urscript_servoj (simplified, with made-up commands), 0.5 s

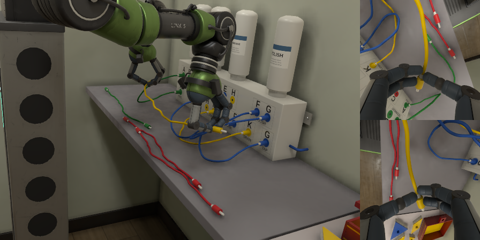R joints -17 -31 119 -8 -110 2, 262 -203 139, 33 -6 -94, 91 29 30, 3, tips 0 -13 129, 12 4 131, -12 11 131. L joints -10 -29 117 -17 -110 -25, 273 218 137, 26 -4 -97, -80 56 -24, 3, tips 0 13 128, 12 -4 131, -12 -11 130. Torso joints 821. Base. Camera -192 -847 436, 46 82 -34, 88 -46 9
right: servoj([-0.2898, -0.5386, 2.0690, -0.1342, -1.9258, 0.0351])
right: rq_move(248)
right: set_thumb([0.000, -0.013, 0.129])
right: set_index([0.012, 0.004, 0.131])
right: set_middle([-0.012, 0.011, 0.131])
left: servoj([-0.1723, -0.4987, 2.0426, -0.2918, -1.9188, -0.4343])
left: rq_move(248)
left: set_thumb([0.000, 0.013, 0.128])
left: set_index([0.012, -0.004, 0.131])
left: set_middle([-0.012, -0.011, 0.130])
set_torso([0.821])
set_base([0.000, 0.000, 0.0000])

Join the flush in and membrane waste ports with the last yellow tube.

right: servoj([-0.4645, -0.4311, 2.0161, -0.1993, -1.8989, -0.0995])
right: rq_move(255)
right: set_thumb([0.000, -0.007, 0.126])
right: set_index([0.012, 0.000, 0.128])
right: set_middle([-0.012, 0.007, 0.128])
left: servoj([-0.1951, -0.2715, 1.8692, -0.5283, -1.9149, -0.8678])
left: rq_move(255)
left: set_thumb([0.000, 0.009, 0.126])
left: set_index([0.012, 0.001, 0.128])
left: set_middle([-0.012, -0.006, 0.128])
set_base([0.000, 0.000, 0.0001])
